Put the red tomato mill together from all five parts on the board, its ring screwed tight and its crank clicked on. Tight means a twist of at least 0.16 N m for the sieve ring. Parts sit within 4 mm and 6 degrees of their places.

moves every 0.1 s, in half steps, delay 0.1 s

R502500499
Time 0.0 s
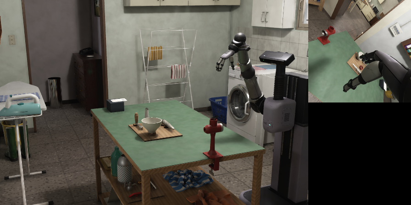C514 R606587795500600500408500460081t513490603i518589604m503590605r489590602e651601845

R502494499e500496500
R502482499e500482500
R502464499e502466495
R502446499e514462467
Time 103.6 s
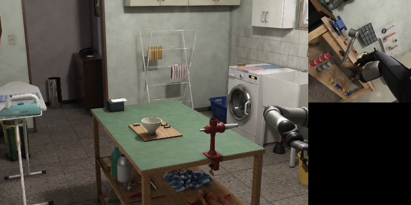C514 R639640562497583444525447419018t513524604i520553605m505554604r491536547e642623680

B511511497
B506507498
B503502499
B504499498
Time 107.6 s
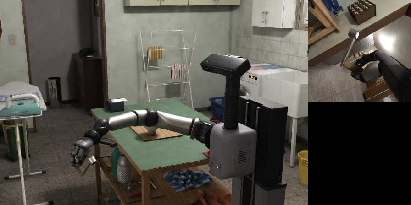C514 R424640577465583456474446420018t513524604i520553605m505554604r491536547e492623670

R547578502479484507500
R569588521476480509500
R584584545476478511500
R593572563480478509500
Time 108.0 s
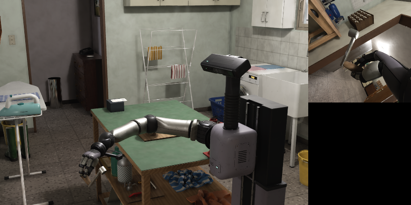C514 R432654577467575443484436425018t513524604i520553605m505554604r491536547e492634678

R595556577486480509500
R595546586490480507500
R594538593494480505500
R591532597496480502500
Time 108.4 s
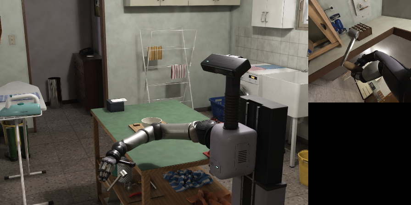C514 R450665593471568433497429429018t513524604i520553605m505554604r491536547e503652699

R590526599500480500500
R589520602501478497500
R587516603503478497500
R586512606505478496500
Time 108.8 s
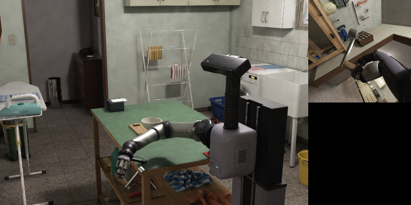C514 R464669608478568430504429429018t513524604i520553605m505554604r491536547e514652711

R584508606506480495500
R583506607507480492500
R581504608508480490500e579412538
R579502609510478489500e579418528
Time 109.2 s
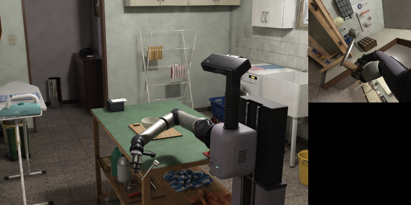C514 R478671627488572431510432427018t513524604i520553605m505554604r491536547e528639722

R577500610512478488500
R579500609513476485500
R577498610515476484500
R577498610516474482500e556440498
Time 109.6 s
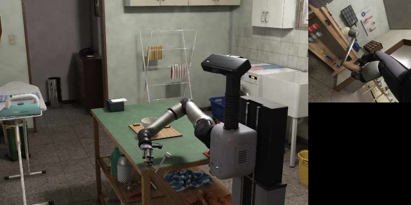C514 R492672646501577436515436424018t513524604i520553605m505554604r491536547e541625726

R575498611519474480500e548444493
R575500611520472477500e540450491
R573500612521472475500e530458488
R573500610523470474500e521464488
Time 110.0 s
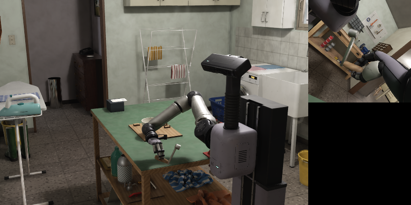C514 R506672665519582446520443420018t513524604i520553605m505554604r491536547e551615725

R570500604524468471500e510470489
R567502597524468471500e502476490
R561504589525468469500e491478489
R556504582525470469500e481478487
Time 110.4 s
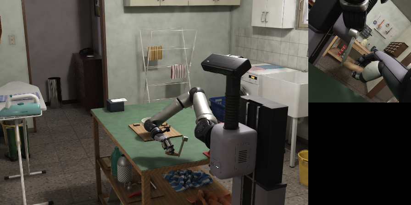C514 R519672683540583462526450417018t513524604i520553605m505554604r491536547e554609723

R547504569523472469500e478486490
R539502557519476474500e480494494
R529502539515482480500e485498496
R519502527509488487500
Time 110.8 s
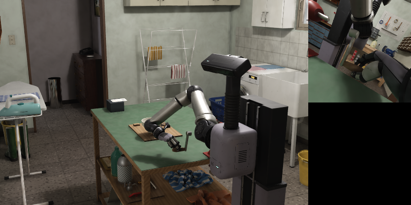C514 R528673695558579480531455416018t513524604i520553605m505554604r491536547e551606722

R510500513506492493500
R504500505503496497500
Rt503516496i498491497
R499498498
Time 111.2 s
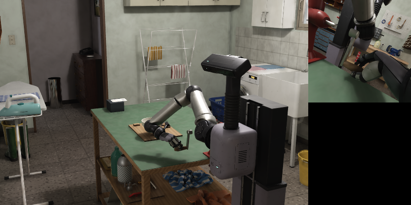C514 R530674698563577485533457416018t513524604i520553605m505554604r491536547e550606721

hold
hold
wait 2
R497500497
hold
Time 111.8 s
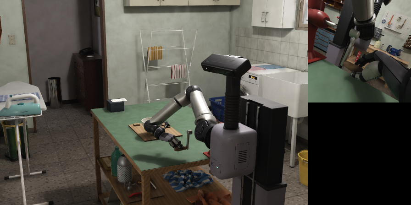C514 R529673698563577485533457416018t513523605i519553605m504554604r491536547e550606721

Rt501516495m501494498
hold
hold
R516498506
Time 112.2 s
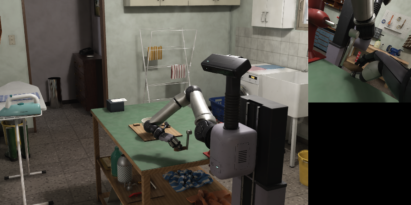C514 R529674698563576485533457416018t513523605i519553605m505554604r491536547e549607721

R530498513503498501500
R541498518503496501500
R544498519
R542498520502496499500e520480491
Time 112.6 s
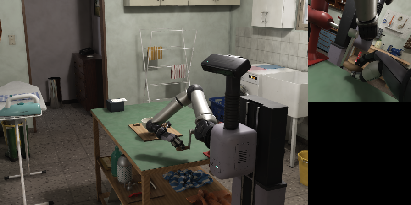C514 R533674700563577486534458416018t513523605i519553605m506554604r491536547e552605721

R540498519502496499500e516480491
R527498512
R513498505
hold
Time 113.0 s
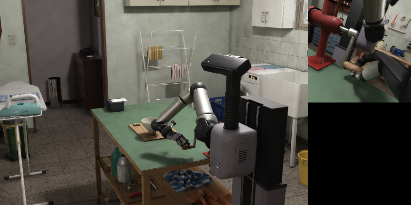C514 R540674704563577488535458416018t513523605i519553605m506554604r491536547e555602719

hold
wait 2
R502500499503502501500
R504500500504506500500
R510500502
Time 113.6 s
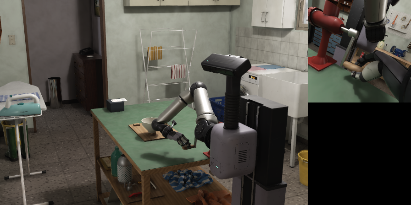C514 R540674704563577489536459416018t513523605i519553605m506554604r491536547e556601719

R512498503502504499500
R516498506
R518498505
R518498505
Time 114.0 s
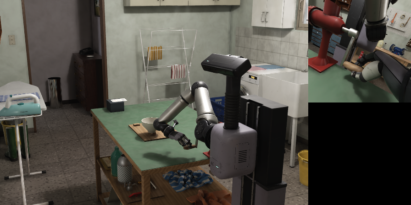C514 R542674705562577488533460415018t513523605i519553605m506554604r491536547e557601719

R518498505
R512498503
hold
hold
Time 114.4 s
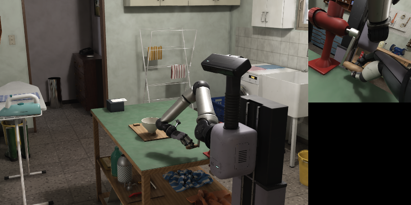C514 R545674706562577488533460415018t513523605i519553605m506554604r491536547e559600718

hold
Rt502513496i500494498m499495498
Rt501504499i500498499m500498499
Rt500499500i500501500m500501500
Rt500498500i499502500m500502500
Rt500497500i499503500m500504500
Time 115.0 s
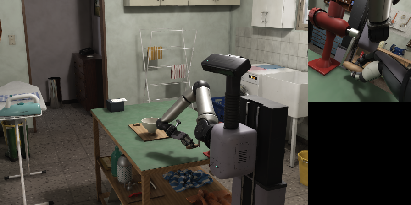C514 R546674706563577488533460415020t513522605i520554605m506555604r491536547e559600718

Rt500496500i500504500m500504500
Rt500494500i500507500m500506500r500499504
Rr500498505
Rt500497500m500503501r500498506
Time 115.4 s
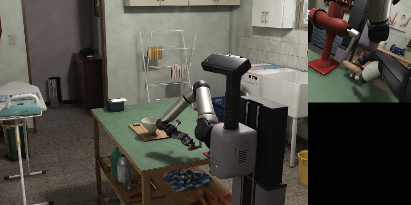C514 R546674706563577488533460415029t513518605i519558605m506560605r491536548e559600718

Rt500499500i501502500r500499504
R499496498t500498500i501504501m500503501r500500503
R489486501t500498500i500503500m500503500r500500502
R479472503
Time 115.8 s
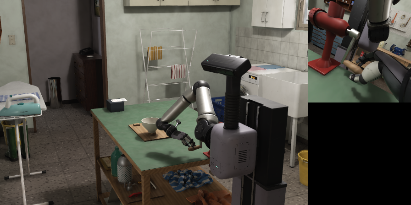C514 R546674706563577488533460415036t512515605i520563605m506563606r492534554e559600718

R469462503r500500501e493492494
R464456503501502502500e492490493
R453454499499506507500
R444454493499512516500
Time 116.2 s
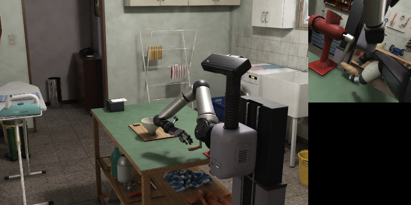C514 R541668707562577488533460415040t512513605i520565605m506566605r492534555e558598717

R438462485496518524500
R435472479495522531500e513500500
R433480474492524535500e512504501
R430486473491526537500e511506504
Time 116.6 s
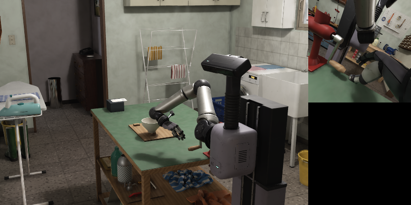C514 R530662705551584481530462412040t512513605i520565605m506566605r492534555e560598717

R426490473489526538500e509512509
R422492474488526536500e506518513
R418494476486524537500e498522514
R415494478485524535500
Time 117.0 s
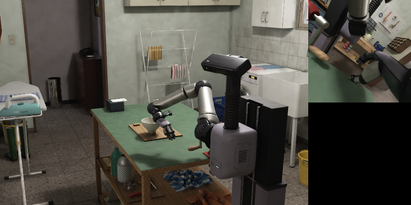C514 R517660700527591470525463410040t512513605i519565605m506566605r492534555e561600718

R410496477484524536500
R404498478483524534500
R396500480480524533500e471544522
R390502482477526531500e459548521
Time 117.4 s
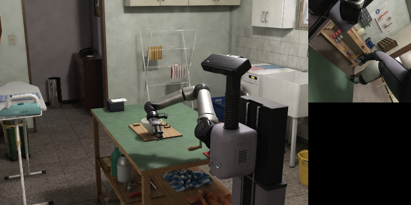C514 R501660697503591459520460411040t512513605i519565605m506566605r492534555e560605722

R387506488472526526500e447556520
R387510495470526521500e442564518
R404514502468522512500e442564513
R426516508471518504500
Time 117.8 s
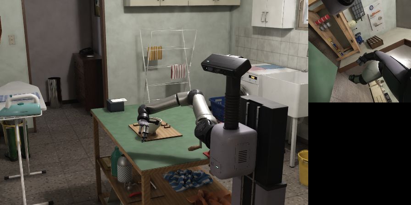C514 R481660694482583447514449415040t512513605i519565605m506566605r492534555e551614725

R457512507480510500500
hold
R496502500
hold
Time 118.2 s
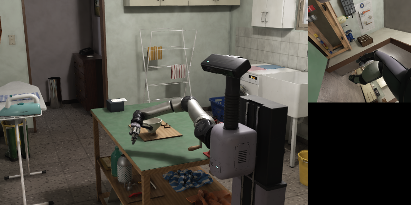C514 R470662695476575438509438422040t512513605i519565605m506566605r492534555e545622726

hold
R490484487498500496500t500496500i500504500m500503500
R477472473493498490500t500487500i500513500m500512500
R453480447488496479500t500480500i500520500m500520500
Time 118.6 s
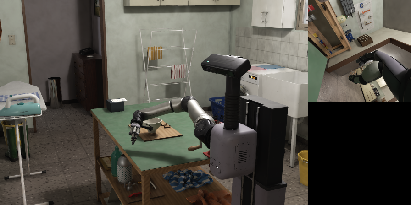C514 R470662695476574438509438422041t512513605i520566605m506566605r492534555e544622726

R432502424485496467500t500480498i500519499m500520500
R418522408483498459500
R416534398484502457500
R417536393489504457500e412592457
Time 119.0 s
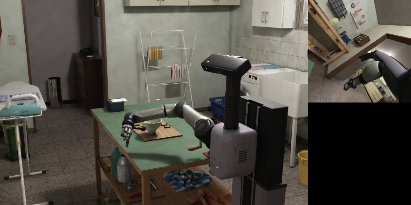C514 R460661684490572431499431428081t512491604i520588605m506588606r492534555e534632724

R418538390493506457500e410572444
R421534387500508456500e418558437
R424530383504508456500e416542428
R428526381509510456500e425534424
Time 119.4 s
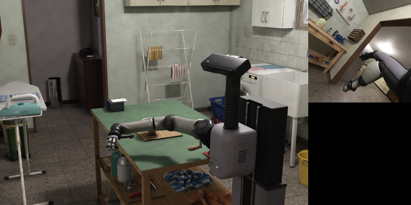C514 R446667666507568427479430432081t512489603i520589604m506590606r492534555e518646716

R430518378511512457500
R437510377519516460500
R441500377523518463500
R448488378529520467500
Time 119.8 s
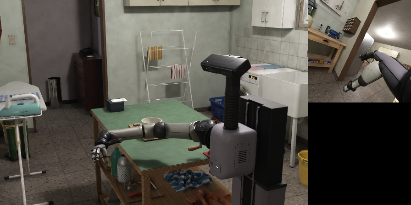C514 R434671645521569431457443430081t512489603i520589604m506590606r492534555e505651702

R455476380530520471500
R466464383535522475500
R472454387537524481500
R480444390537526485500
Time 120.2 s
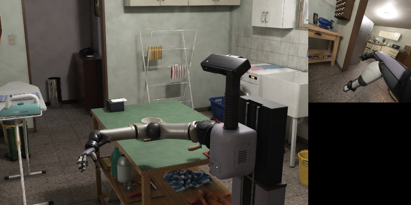C514 R426669625529575440440465428081t512489603i520589604m506590606r492534555e497646689

R486436394537528490500e478436433
R494428397539528493500e484430428
R500422401539530498500
R504414403537532503500
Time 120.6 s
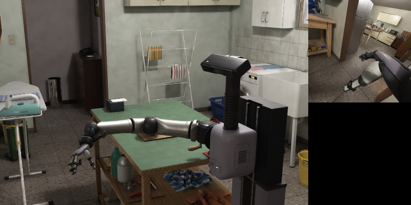C514 R423659606527585454427487433081t512489603i520589604m506590606r492534555e492635677

R510410407536532507500
R514406412534532511500
R517408417533530514500
R517418431526526514500
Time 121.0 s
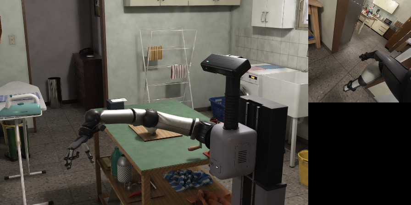C514 R423645591518594470416499446081t512489603i520589604m506590606r492534555e492620662

R515436447518520511500
R510460469510512508500
hold
hold
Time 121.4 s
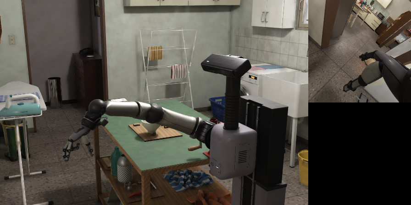C514 R425633581509598480410499457081t512489603i520589604m506590606r492534555e496611648

hold
hold
hold
R504498500
hold
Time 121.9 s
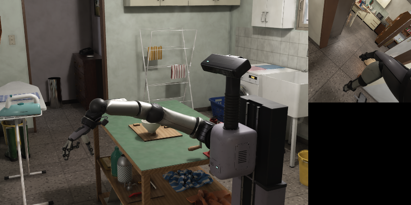C514 R425633581508598481409499458081t512489603i520589604m506590606r492534555e497611647

R504498500
hold
hold
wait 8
B498500500
